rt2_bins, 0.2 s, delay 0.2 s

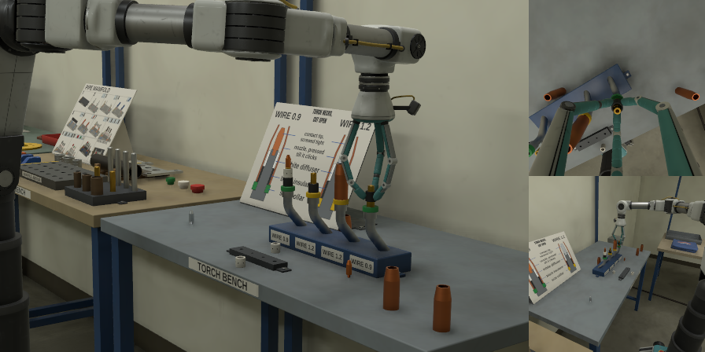R 541 -531 161, 0 0 -100, -94 -34 0, 17, tips 0 -14 199, 13 8 199, -13 7 199. Base. Camera -818 -1569 482, 70 69 -17, 70 -71 1

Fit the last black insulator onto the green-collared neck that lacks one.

0 128 128 128 128 128 128 229 128 120 130 139 134 132 117 135 132 128 128 128
